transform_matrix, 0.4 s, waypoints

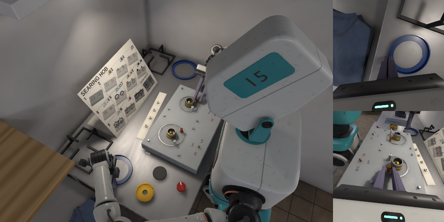R 291 -356 76, 12 79 -60, 99 -15 0, 22. L 520 178 16, 0 0 -100, 29 -96 0, 3. Base. Camera 184 416 1032, 20 -55 -81, -94 -33 -1
right matrix: 0.092 0.989 0.119 0.291 0.595 -0.151 0.790 -0.356 0.799 -0.002 -0.602 0.076; gripper: 0.022
left matrix: 0.956 0.293 0.001 0.520 0.293 -0.956 0.002 0.178 0.001 -0.002 -1.000 0.016; gripper: 0.003
base: 0.000 0.000 0.000

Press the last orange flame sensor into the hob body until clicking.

right matrix: 0.096 0.988 0.123 0.291 0.604 -0.156 0.782 -0.356 0.791 -0.001 -0.611 0.105
left matrix: 0.954 0.298 0.001 0.520 0.298 -0.954 0.002 0.178 0.001 -0.001 -1.000 0.016; gripper: 0.000
